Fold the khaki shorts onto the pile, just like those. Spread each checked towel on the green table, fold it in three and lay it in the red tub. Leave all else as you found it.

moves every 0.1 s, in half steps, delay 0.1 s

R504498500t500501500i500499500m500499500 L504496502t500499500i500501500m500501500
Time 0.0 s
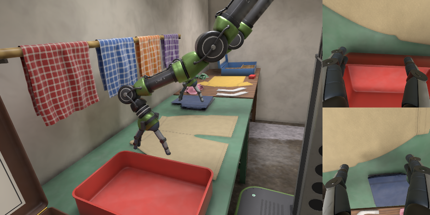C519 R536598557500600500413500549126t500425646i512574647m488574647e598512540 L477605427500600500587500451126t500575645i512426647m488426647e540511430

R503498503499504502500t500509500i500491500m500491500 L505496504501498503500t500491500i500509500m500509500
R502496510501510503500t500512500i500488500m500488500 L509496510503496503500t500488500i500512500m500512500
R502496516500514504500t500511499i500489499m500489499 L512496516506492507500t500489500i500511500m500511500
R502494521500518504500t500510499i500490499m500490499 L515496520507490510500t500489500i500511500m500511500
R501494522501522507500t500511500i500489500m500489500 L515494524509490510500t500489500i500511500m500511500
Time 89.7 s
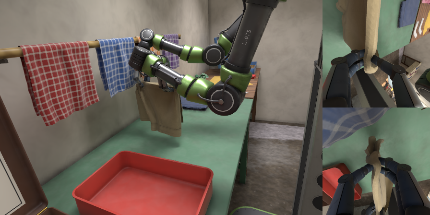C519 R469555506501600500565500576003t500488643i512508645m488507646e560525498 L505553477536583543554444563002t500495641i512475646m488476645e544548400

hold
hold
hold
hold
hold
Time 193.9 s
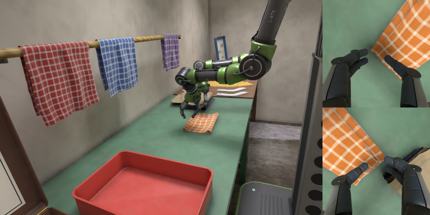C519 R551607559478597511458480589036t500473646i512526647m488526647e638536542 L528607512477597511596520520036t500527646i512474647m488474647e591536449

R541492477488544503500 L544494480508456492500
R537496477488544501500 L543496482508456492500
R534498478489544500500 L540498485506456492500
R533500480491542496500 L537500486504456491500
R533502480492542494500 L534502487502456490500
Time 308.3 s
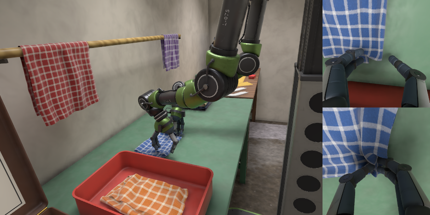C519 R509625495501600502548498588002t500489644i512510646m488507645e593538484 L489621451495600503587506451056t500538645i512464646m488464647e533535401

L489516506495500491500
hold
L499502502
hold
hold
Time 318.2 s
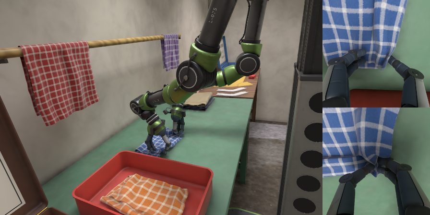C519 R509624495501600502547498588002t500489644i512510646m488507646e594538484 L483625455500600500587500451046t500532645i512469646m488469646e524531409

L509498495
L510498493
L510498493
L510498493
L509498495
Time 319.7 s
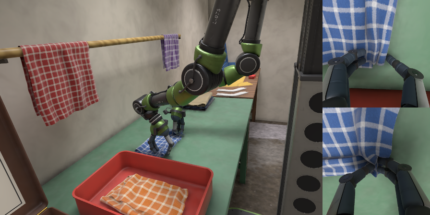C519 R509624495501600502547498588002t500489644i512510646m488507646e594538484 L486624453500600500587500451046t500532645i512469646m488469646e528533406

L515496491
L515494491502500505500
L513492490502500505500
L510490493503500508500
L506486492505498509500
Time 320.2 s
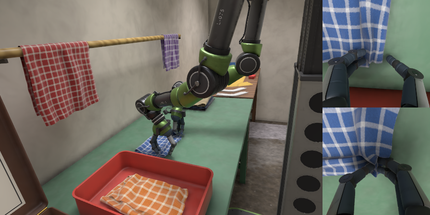C519 R509624495501600502547498588002t500489644i512510646m488507646e594538484 L488624451497600502587504451046t500532645i512469646m488469646e532535402

L501478492509500515500
L496468489512500518500
L491462490513500521500
L487462490513500521500
L483470490513500521500
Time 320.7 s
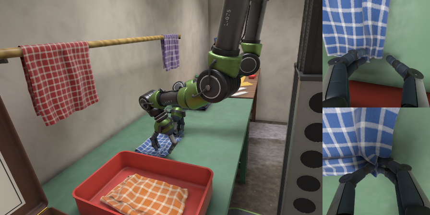C519 R509624495501600502547498588002t500489644i512510646m488507646e594538484 L488618450486599508586516452046t500532645i512469646m488469646e540537394

L478480490511500520500
L472488494510500517500
L467494496508500517500
L463496499507500514500
L460498502507500514500
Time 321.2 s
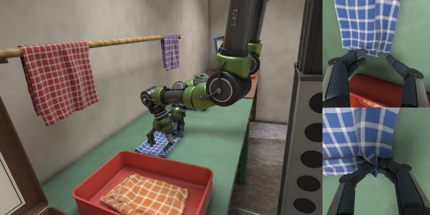C519 R509624495501600502547498588002t500489644i512510646m488507646e594538484 L482615449474595515583530454046t500532645i512469646m488469646e543538391

L462498503506500511500
L464498502506500511500
L476498500
L487498501
hold
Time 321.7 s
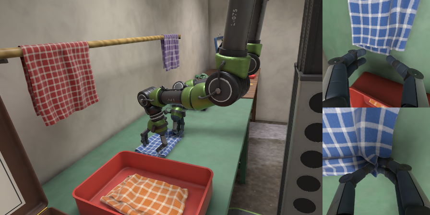C519 R509624495501600502547498588002t500489644i512510646m488507646e594538484 L475615449467593518581537455046t500532645i512469646m488469646e542537391

hold
hold
L497508501
L495516502
L492524503
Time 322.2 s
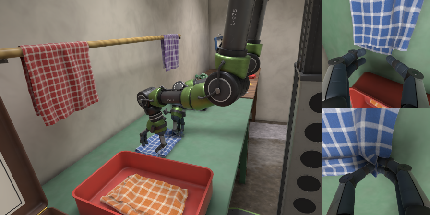C519 R509624495501600502547498588002t500489644i512510646m488507646e594538484 L474616450467593518581538455046t500532645i512469646m488469646e541537392

L489528504
L489530504
L489526504
L493518501
hold
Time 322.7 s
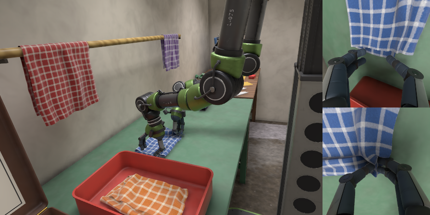C519 R509624495501600502547498588002t500489644i512510646m488507646e594538484 L472621451467593518581538455046t500532645i512469646m488469646e538537394

hold
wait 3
L500500500
L500502500
hold
L503504499
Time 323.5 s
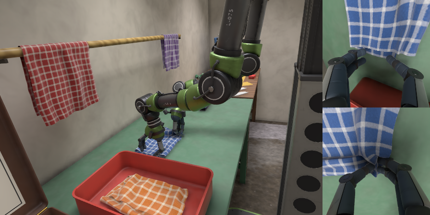C519 R509624495501600502547498588002t500489644i512510646m488507646e594538484 L471622451467593518581538455046t500532645i512469646m488469646e538537395

L503504499
hold
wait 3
L505500498
L509502495
L513502495t500501500
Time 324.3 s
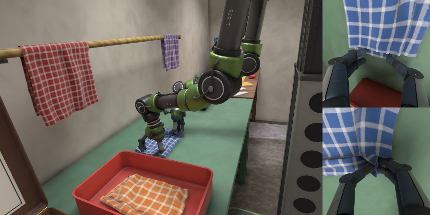C519 R509624495501600502547498588002t500489644i512510646m488507646e594538484 L472623450467593518581538455045t500531645i512469646m488469646e538537394

L516502494t500502501
L517504492
L517504492
L517502492t500504501
L517502490t500505501
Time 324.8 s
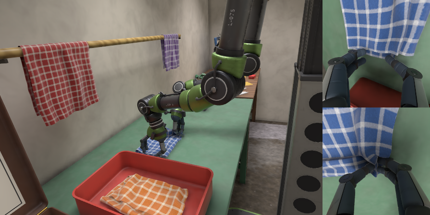C519 R509624495501600502547498588002t500489644i512510646m488507646e594538484 L474623449467593518581538455043t500529645i512469646m488469646e540537393

L517502490t500506501
L517502490500498500500t500506501
L517502490t500507501
L517502492
L517502492500500500500t500507501
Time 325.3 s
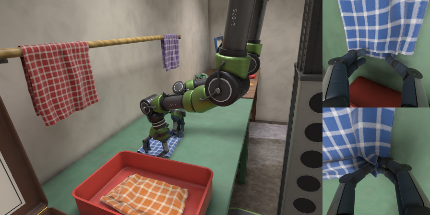C519 R509624495501600502547498588002t500489644i512510646m488507646e594538484 L477623448467593518581538455044t500530645i512469646m488469646e543538391

L517502492
L515502491t500507501
hold
hold
hold
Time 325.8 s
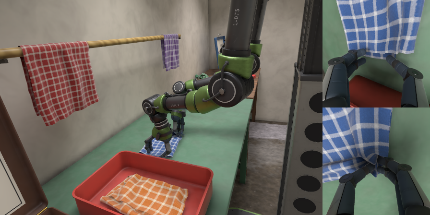C519 R509624495501600502547498588002t500489644i512510646m488507646e594538484 L480623447467593518581537455045t500532645i512469646m488469646e544538389

hold
L501498498
L499494497
L497490497
L495486496
L493486497
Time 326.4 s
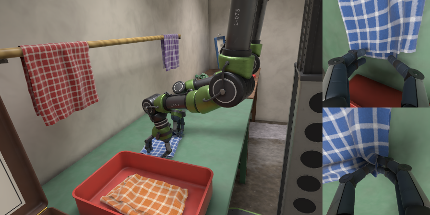C519 R509624495501600502547498588002t500489644i512510646m488507646e594538484 L479622447467593518581537455051t500537646i512469646m488469646e545538389

L489488500t500497499
L481492503t500495499
L474496508
L469498510
L470498513
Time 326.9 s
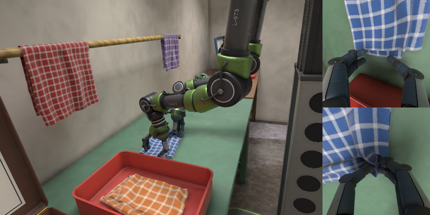C519 R509624495501600502547498588002t500489644i512510646m488507646e594538484 L475620447467593518581537455047t500533645i512469646m488469646e542537391

L478500510
L485504509
L492508503
L495512502
L497512501
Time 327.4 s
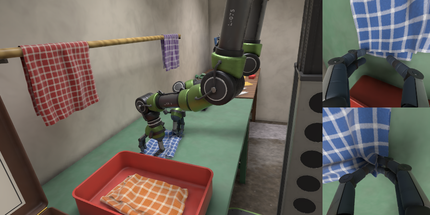C519 R509624495501600502547498588002t500489644i512510646m488507646e594538484 L472621449467593518581537455046t500533645i512469646m488469646e539537393

L499512502
hold
L502504501
hold
hold
R503500497500498500500 L508504497t500501501
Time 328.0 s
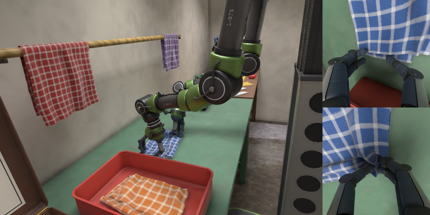C519 R509624495501600502547498588002t500489644i512510646m488507646e594538484 L472623449467593518581537455045t500531645i512469646m488469646e538537394

R506500496500494500500 L516502494
R510498491500492500500 L525502489
R513498490500488500500 L531502485t500503501
R518498488500486500500 L536502483499502502500t500504501
R518498488500484500500 L539502482t500505501
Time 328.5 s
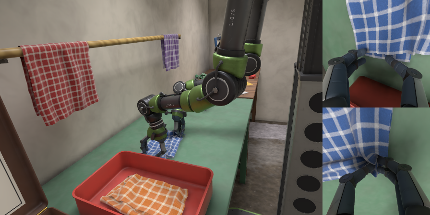C519 R511624494501600502542498591002t500489644i512510646m488507646e595538483 L475623448467593518581538455043t500529645i512469646m488469646e541537392

R518500488500484500500 L541502481
R519500487498484499500 L542502479500500500500t500506501
R519500487498484499500 L542504479t500506501
R519498487500482500500 L542504479t500507501
R519498487500482500500 L544504480
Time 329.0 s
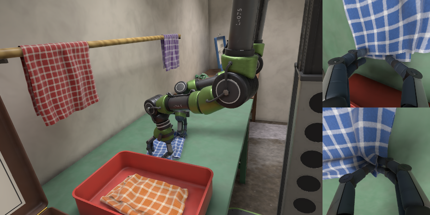C519 R514624491500600502532498595002t500489644i512510646m488507646e597538483 L483623444467593518581538455044t500530645i512469646m488469646e547538386

R519498487500484500500 L544504480
R518500488500484500500 L541504481t500508500
R516500488500486500500 L537504481
R516500489500486500500 L533504484t500508501
R513498490500490500500 L529504484
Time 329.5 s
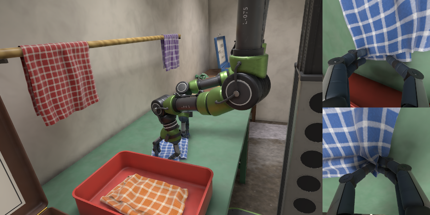C519 R518624489500600502522498598002t500489644i512509646m488507646e599538482 L490623441467593518581538455046t500532645i512469646m488469646e553538382

R509498495500492500500
L512504492
hold
hold
hold
hold
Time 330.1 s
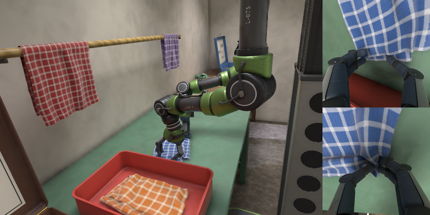C519 R518624488500600502518498598002t500489644i512509646m488507646e599538482 L492623440467593518581537455046t500532645i512469646m488469646e554538380

B495500500
B484500500
Lt500507502 B470500500
B458500500
Lt500509502 B447500500
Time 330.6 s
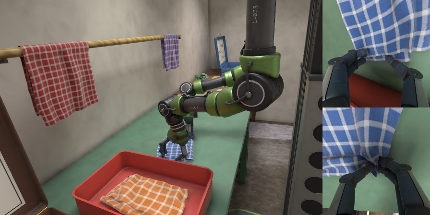C519 R527624484500600502518498598002t500489644i512509646m488507646e610538477 L501623436468593518581537455044t500530645i512469646m488469646e564538374

Lt500510501 B440500500
Lt500509501 B436500500
L501506498t500509501 B437500500
B439500501
R497502501 B445500501
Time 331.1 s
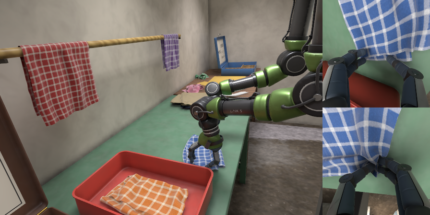C519 R557624467500600502518498598002t500489644i512509646m488507646e638538461 L531622419467593518581538455046t500533646i512469646m488469646e592538359

Lt500507501 B453500500
B463500500
B476500500
B489500500
hold
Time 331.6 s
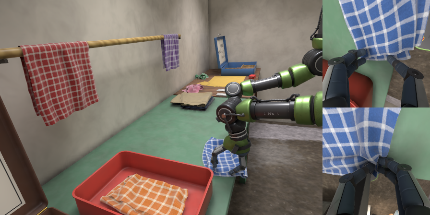C519 R573624459499600502518498598002t500489644i512509646m488507646e653538453 L546622410467592518581538455047t500534646i512469646m488469646e608538351

Lt500505500
hold
hold
Lt500502501
hold
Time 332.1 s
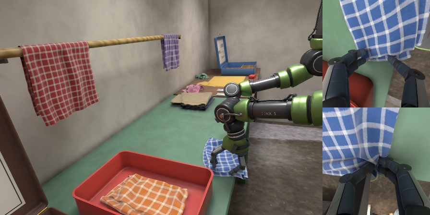C519 R572624459500600502518498598002t500489644i512509646m488507646e653538453 L545622411468593518581537455048t500535645i512469646m488469646e607538351

Lt500501501
hold
hold
L500490500501498503500t500505501i500497500m500497500
L503482499504498506500t500514501i500489500m500489500
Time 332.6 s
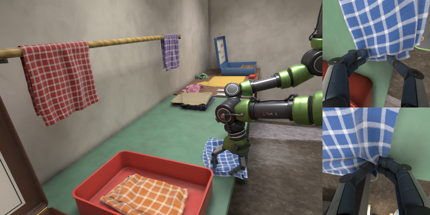C519 R572624459500600502518498598002t500489644i512509646m488507646e653538453 L546622411468593518581537455048t500534646i512469646m488469646e607538351

L505472498505496509500t500523499i500483500m500483500
L509468495506496511500t500521498
L511472494507494514500t500508499i500492500m500492500
L517476492508494517500t500497500
L526480492511492520500t500494501
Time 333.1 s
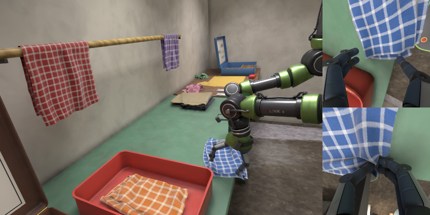C519 R572624459500600502518498598002t500489644i512509646m488507646e653538453 L547617410460590520580545459085t500554645i512452647m488452647e612537346

L535482491512492523500t500495500
L546486490513492525500
L555488489512492527500
L562490488512490527500
L567492488514490528500
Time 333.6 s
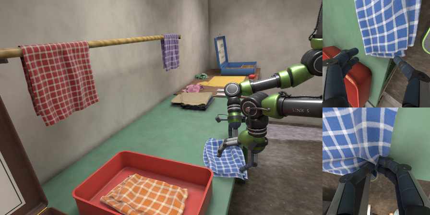C519 R572624459500600502518498598002t500489644i512509646m488507646e653538453 L555614409445580524573560467080t500549645i512452647m488452647e618534332

L564496489514490528500
L564500489513492530500
L561508490513492530500
L559516489513492530500
L556526492513492530500
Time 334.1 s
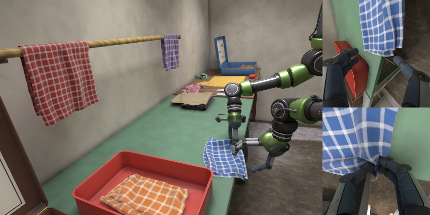C519 R572624459500600502518498598002t500489644i512509646m488507646e653538453 L567614407428565526560576477080t500549645i512452647m488452647e610531319

L554532491511492529500
L551536494511492529500
L545536496511492529500
L539534500510494526500
L533534499508494526500
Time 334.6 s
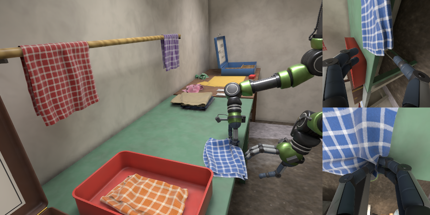C519 R572624459500600502518498598002t500489644i512509646m488507646e653538453 L576621406415547526544588486080t500549645i512452647m488452647e594533325

L526534501507494523500
L522532501507494523500
L519532502506496520500
L516530503506496520500
L513528501505498518500
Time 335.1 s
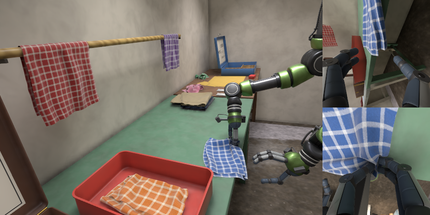C519 R572624459500600502518498598002t500489644i512509646m488507646e653538453 L580627406408532525530595492080t500549645i512452647m488452647e594536338

L510524502504498515500
L506518501502498510500
hold
hold
hold
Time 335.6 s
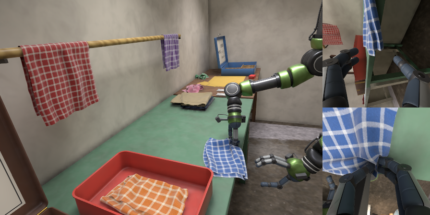C519 R572624459500600502518498598002t500489644i512509646m488507646e653538453 L581630406406524524524597494080t500549645i512452647m488452647e597537344

hold
L497502501
R503500497 L492504503
R503500497500498500500 L485508504
R504500495 L481510504
L476510505
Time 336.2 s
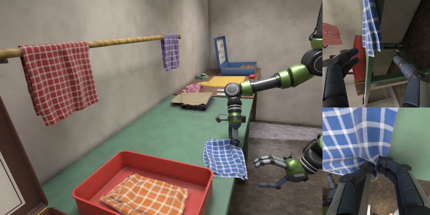C519 R572624459500600502518498598002t500489644i512509646m488507646e653538453 L579631407406525524524597494080t500549645i512452647m488452647e597537345

R504498495500498500500 L473508506502500501500
R504498495 L470506509
R504498495500498500500 L468502508
R504500495500498500500 L465500509
L464498508
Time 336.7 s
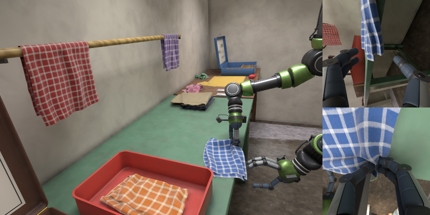C519 R573624458500600502516498599002t500489644i512509646m488507646e653538453 L573633409406524524524597494080t500549645i512452647m488452647e599537344

R503500497500498500500 L464498508
R503500497 L464498508
R503500497500498500500 L465498509
L468494508
R503498499500498500500 L472488509
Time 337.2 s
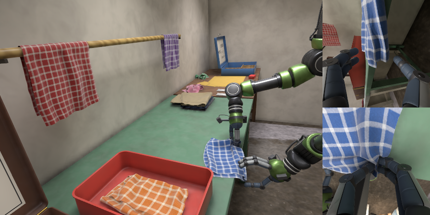C519 R573624458500600502515498599002t500489644i512509646m488507646e654538453 L565632411406524524524597494080t500549645i512452647m488452647e601537343

L475482507
L481478504
L488476501
L494476499
R501500498 L498478499
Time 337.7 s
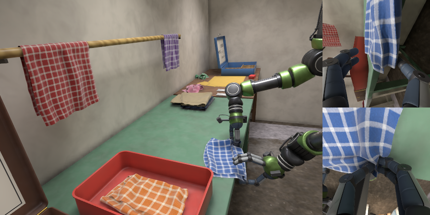C519 R573624458500600502515498599002t500489644i512509646m488507646e654538453 L561629412406524524524597494080t500549645i512452647m488452647e601537339

hold
hold
L500496500
hold
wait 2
L503498499t500495500i500504500m500504500
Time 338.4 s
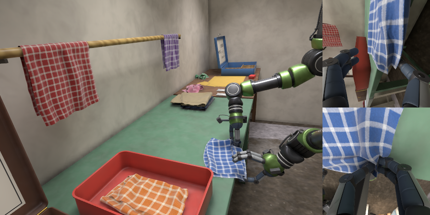C519 R573624458500600502515498599002t500489644i512509646m488507646e654538453 L561627412406524524524597494080t500549645i512452647m488452647e601536338

Lt500494500i500505500m500505500
Lt500494500i500505500m500505500
Lt500495500i500505500m500505500
Lt500495500i500505500m500505500
Lt500495500i500505500m500505500
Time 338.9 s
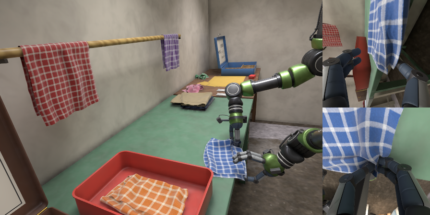C519 R573624458500600502515498599002t500489644i512509646m488507646e653538453 L561627411406524524524597494065t500541645i512459647m488459647e601536337

Lt500495500i500505500m500505500
Lt500495500i500505500m500505500
Lt500495500i500505500m500505500
Lt500495500i500505500m500505500
Lt500495500i500505500m500505500
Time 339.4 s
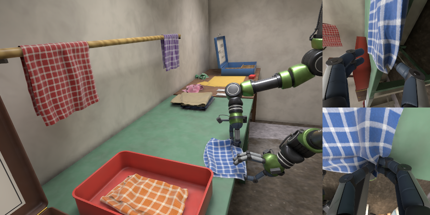C519 R573624458500600502515498599002t500489644i512509646m488507646e654538453 L561627411406524524524597494051t500534645i512466647m488466647e601536337

Lt500495500i500505500m500505500
Lt500495500i500505500m500505500
Lt500495500i500505500m500505500
Lt500495500i500505500m500505500
Lt500495500i500505500m500505500
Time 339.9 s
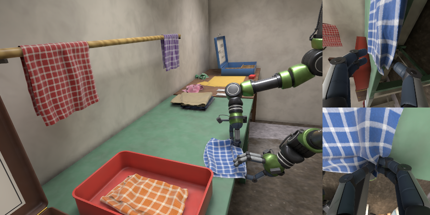C519 R573624458500600502515498599002t500489644i512509646m488507646e654538453 L561627412406524524524597494036t500526645i512473647m488473647e601536337

Lt500496500i500505500m500505500
Lt500495500i500505500m500505500
Lt500496500i500505500m500505500
Lt500496500i500505500m500505500
Lt500496500i500505500m500505500
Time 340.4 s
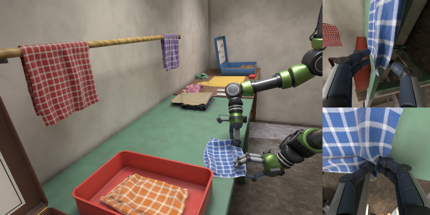C519 R573624458500600502515498599002t500489644i512509646m488507646e654538453 L561627412406524524524597494022t500520645i512481647m488480647e601536337

Lt500496500i500505500m500505500
Lt500495500i500505500m500505500
Lt500495500i500505500m500505500
Lt500495500i500505500m500505500
Lt500495500i500505500m500505500
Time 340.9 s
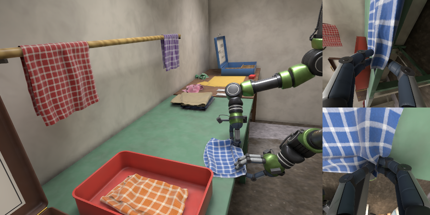C519 R573624458500600502515498599002t500489644i512509646m488507646e654538453 L561627411406524524524597494010t500515646i512488647m488488647e601536337

Lt500494500i500506500m500505500
Lt500494500i500506500m500506500
Lt500493499i500506500m500506500
Lt500492499i500506500m500506500
Lt500491498i500507499m500507499
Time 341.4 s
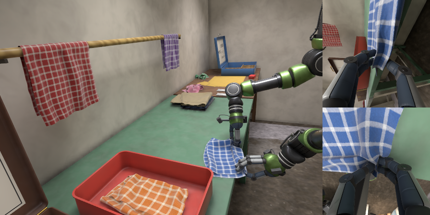C519 R573624458500600502515498599002t500489644i512509646m488507646e654538453 L562627411406525524524597494002t500513647i512494648m488493648e601536337

Lt500490496i500507497m500507497
Lt500478489i500516492m500516492
Lt500467480i500524486m500524486
Lt500465477i500526484m500527484
Lt500466479
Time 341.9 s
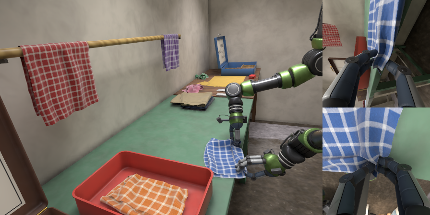C519 R573624458500600502515498599002t500489644i512509646m488507646e654538453 L562627411406525524524597494000t500510646i512496647m488495647e601536337

Li500526485
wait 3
R502494501501502503500 L498490504500500500500
R504486500500504504500 L499480502499502497500
R504480500502508505500 L499472502498502495500
R503474499501508507500 L501466498497500492500t500470482i500524486m500525486
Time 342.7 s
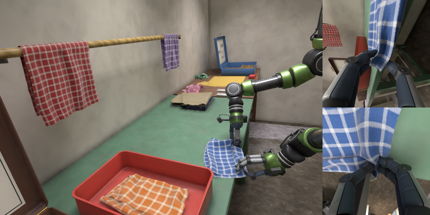C519 R573623458499600502516498599002t500489644i512509646m488507646e656538452 L561625412406525524524597494000t500510646i512496647m488495647e601536335

R500472500503506508500 L500462500496500489500t500475487i500520490m500520490
R497468501502504510500 L495458502496500485500t500481491i500515493m500516493
R490464502503502512500 L488456503496500481500t500482492i500513494m500514493
R485462504503500512500 L481454504494500478500
R475458507502500514500 L473454506493500475500t500482492
